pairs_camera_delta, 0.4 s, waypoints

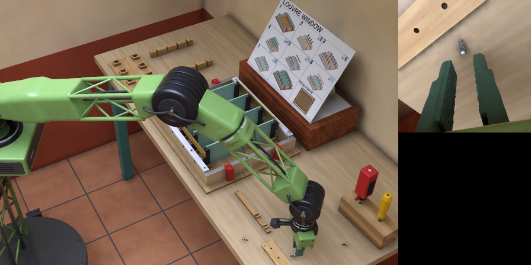R 303 366 1760, 1 72 69, -12 -68 72, 21. Base. Camera 1493, -1 -73 -69

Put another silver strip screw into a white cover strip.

position x=+0 y=+21 z=+20 rotation rx=+0.0 ry=+0.3 rz=+0.2 grip=-21 | base forward=+0 left=+0 turn_left=+0.0
